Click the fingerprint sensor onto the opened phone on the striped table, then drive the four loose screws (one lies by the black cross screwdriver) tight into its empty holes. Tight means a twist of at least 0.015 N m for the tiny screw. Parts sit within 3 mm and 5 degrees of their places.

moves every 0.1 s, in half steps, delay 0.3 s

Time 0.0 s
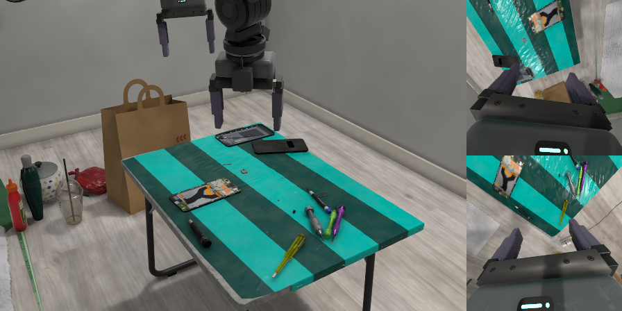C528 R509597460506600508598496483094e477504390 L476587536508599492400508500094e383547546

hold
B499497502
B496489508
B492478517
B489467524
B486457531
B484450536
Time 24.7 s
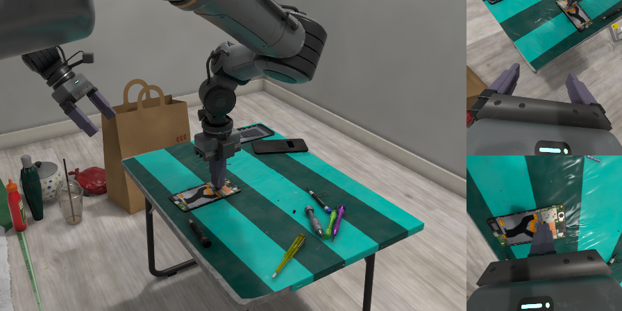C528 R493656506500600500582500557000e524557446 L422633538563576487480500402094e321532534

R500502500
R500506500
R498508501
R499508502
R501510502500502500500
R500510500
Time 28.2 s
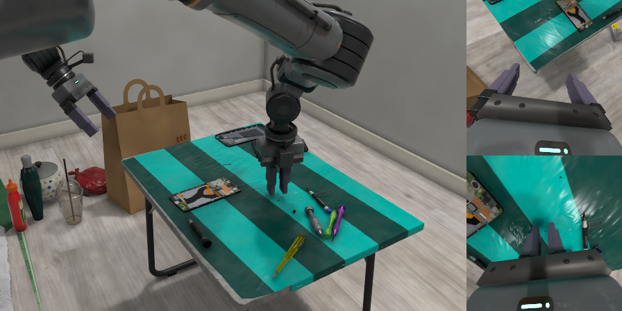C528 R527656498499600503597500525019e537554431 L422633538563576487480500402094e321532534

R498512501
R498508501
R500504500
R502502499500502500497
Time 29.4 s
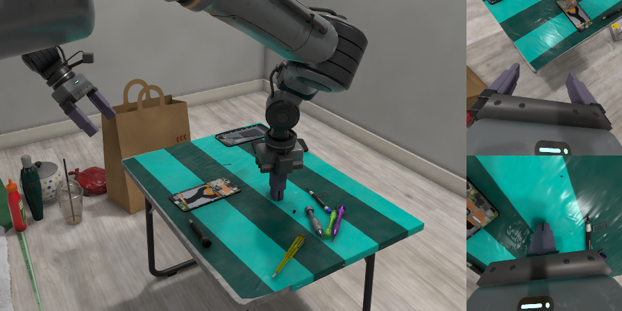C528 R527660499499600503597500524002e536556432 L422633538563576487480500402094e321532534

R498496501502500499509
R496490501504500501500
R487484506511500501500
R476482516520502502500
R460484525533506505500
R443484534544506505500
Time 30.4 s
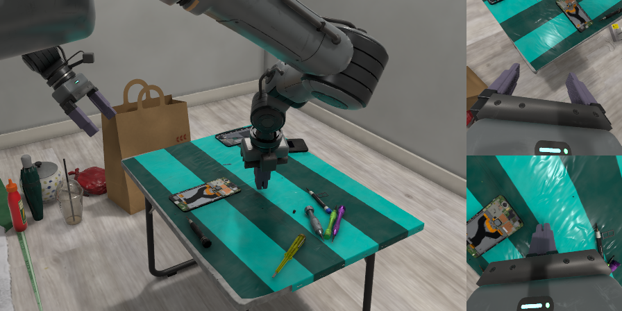C528 R516655505497595532598497520002e540557420 L422633538563576487480500402094e321532534

R431492540557506510500
R436494536554506511500
R452500529544506507500
R467504521533504505500
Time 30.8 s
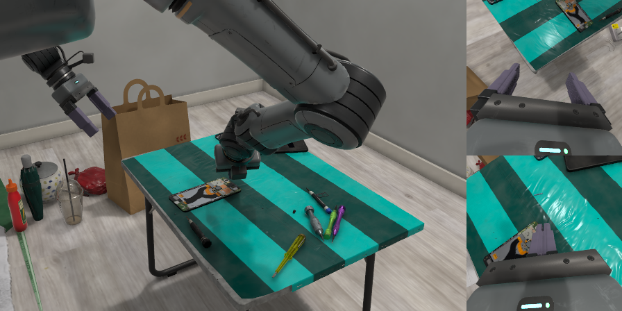C528 R500653514493572569599498513002e537565406 L422633538563576487480500402094e321532534

R483508512520502502500
R495510504509500501500
R501506502
hold
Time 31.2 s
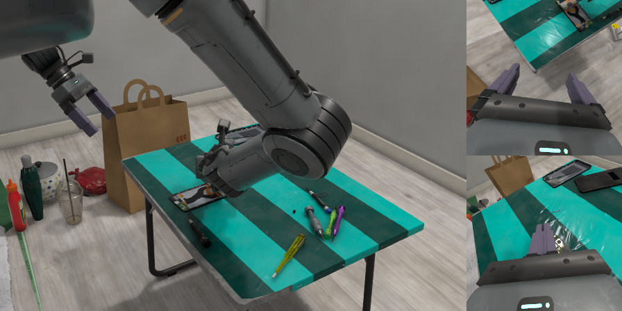C528 R490653520492549587600500509002e527575405 L422633538563577487480500402094e321532534

hold
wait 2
R504496499500500500490
R508492500
R513492502
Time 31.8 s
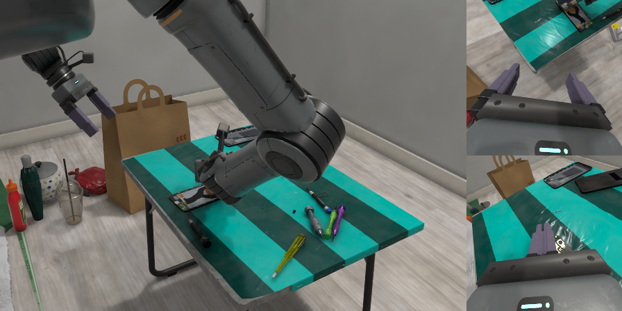C528 R490654520492547588600500509002e525577405 L422633538563576487480500402094e321532534

R515492502
R515496502
R515498502
R513500502
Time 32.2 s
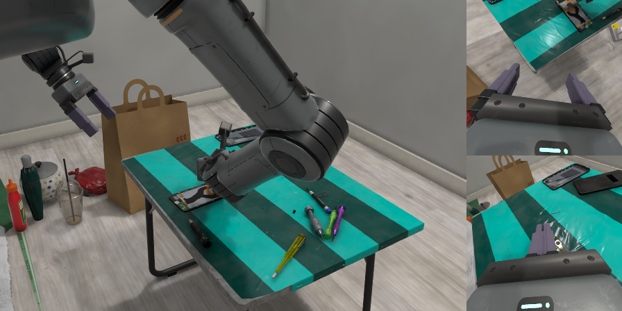C528 R492652520492547588600500509002e526576405 L422633538563576487480500402094e321532534

R509500501
R504500501
hold
hold
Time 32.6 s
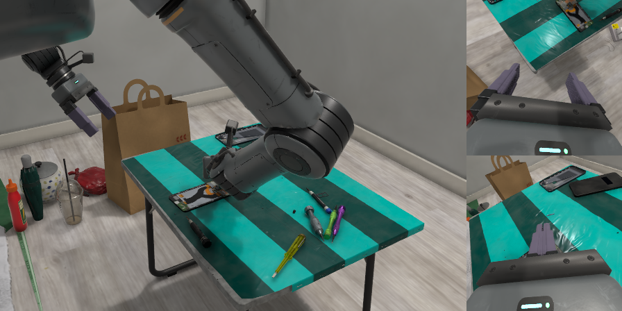C528 R495652521492547588600500509002e527575404 L422633538563576487480500402094e321532534

R500500500500500500510
hold
hold
hold
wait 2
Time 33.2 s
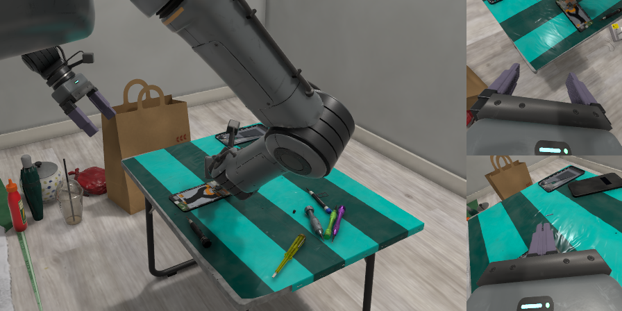C528 R496652521492547588600500509002e527574404 L422633538563576487480500402094e321532534

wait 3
R504496499497502503503
R508492500492506507505
R521494502484512515500
R532498503475520527500
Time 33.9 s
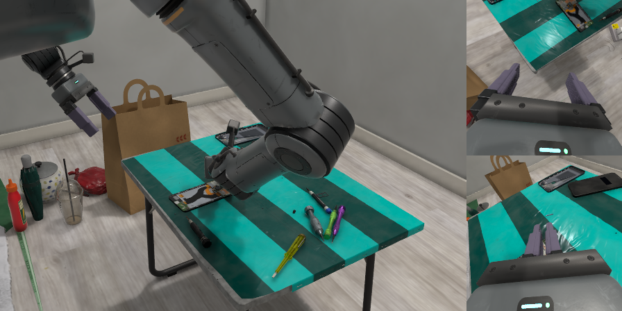C528 R496652521492547588600501509012e527574404 L422633538563576487480500402094e321532534

R545502503463532536500
R553504503456540541500
R555502502456544541500
R556502499455550537500
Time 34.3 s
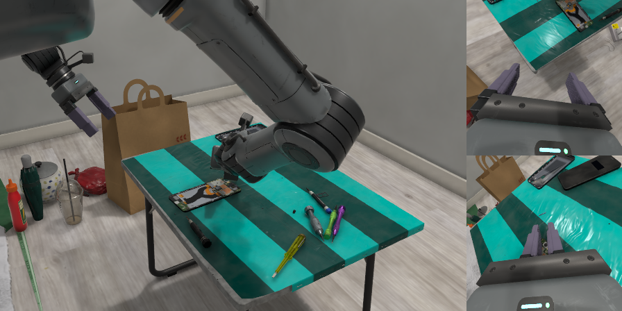C528 R501651521494559580598517495017e530572404 L422633538563576487480500402094e321532534

R556506498454554533500
R556508499453556531503
R556508499454560527500
R556506499456562520500
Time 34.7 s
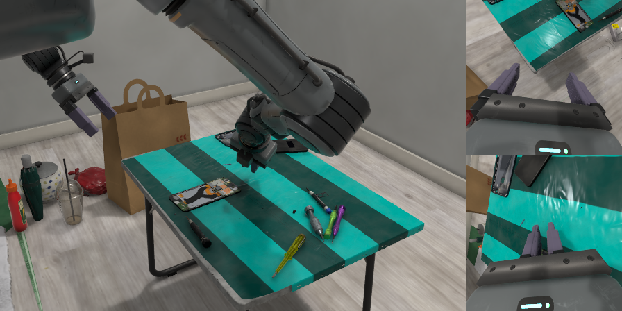C528 R514652521498582558581535452017e533569409 L422633538563576487480500402094e321532534

R554508498456562513500
R551508497459560510500
R539508498466552506500
R527508498471540502500
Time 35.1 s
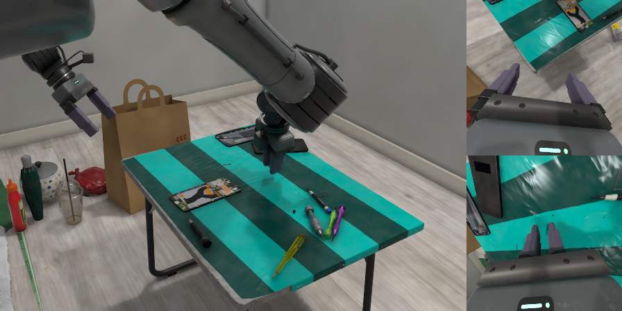C528 R527653521502596527542524413020e528568426 L422633538563576487480500402094e321532534

R514510498481526500500
R504508499491512499500
R501506498496504499500
R500504500
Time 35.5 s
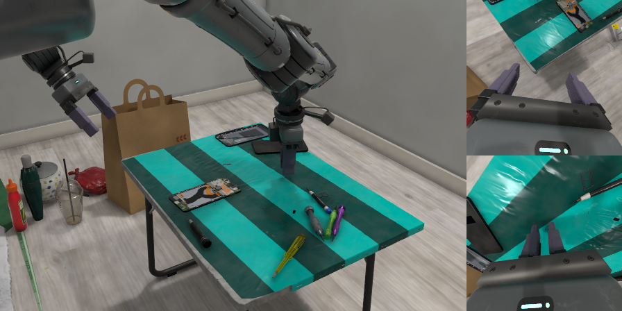C528 R535655521503600503508503400020e520560447 L422633538563576487480500402094e321532534

hold
hold
hold
hold
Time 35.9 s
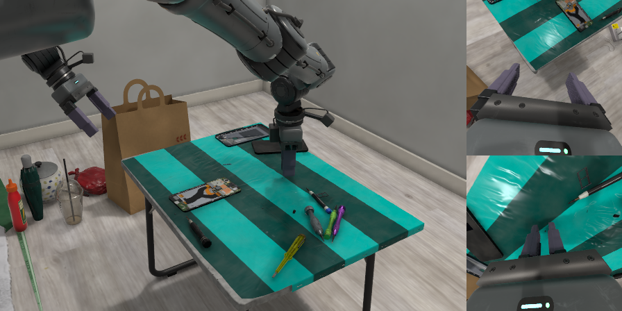C528 R535656520503600500504500400020e517558453 L422633538563576487480500402094e321532534

R501504498
R502506499500500500496
R500510500
R499514502502500499494
R499514502
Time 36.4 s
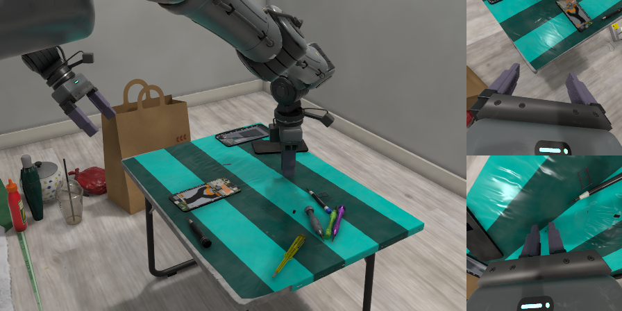C528 R535656520503600500504500400020e516558453 L422633538563576487480500402094e321532534

R500512500500500500500
R501508502
hold
hold
